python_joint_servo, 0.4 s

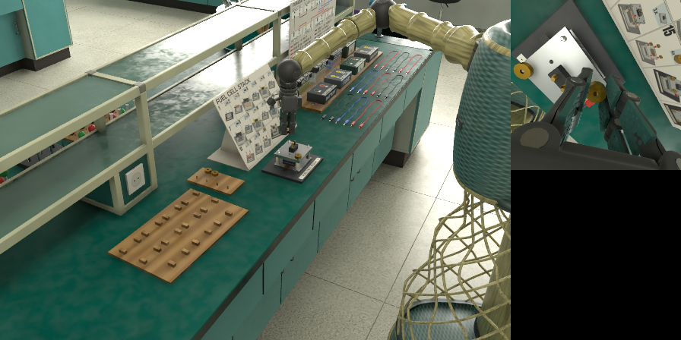R joints 97 59 69 105 89 74 -148, 718 -346 968, 0 0 -100, 23 -97 0, 21. Torso joints 759. Base. Camera 675 1483 1934, 8 -84 -53, -100 -9 0
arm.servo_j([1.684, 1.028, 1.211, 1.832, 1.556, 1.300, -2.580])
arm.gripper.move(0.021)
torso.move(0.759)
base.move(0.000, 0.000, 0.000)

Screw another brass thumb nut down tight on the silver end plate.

arm.servo_j([1.687, 1.056, 1.202, 1.850, 1.554, 1.295, -2.691])
arm.gripper.move(0.016)
base.move(0.000, 0.000, -0.001)
